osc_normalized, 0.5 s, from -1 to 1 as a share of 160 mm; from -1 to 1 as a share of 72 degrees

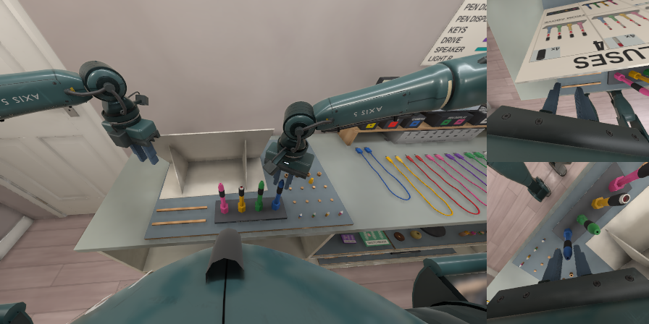R 395 -143 169, 0 0 -100, 55 84 0, 23. L 462 239 233, 1 1 -100, -36 -93 -1, 28. Base. Head -4 46. Camera 110 -6 556, 70 -5 -71, -8 -100 0

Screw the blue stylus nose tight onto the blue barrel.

[0.002, 0.000, 0.003, -0.002, 0.001, 0.794, 0.58, 0.000, 0.000, 0.000, 0.000, 0.000, 0.000, 0.48, 0.000, 0.000, 0.000, 0.000, 0.000]
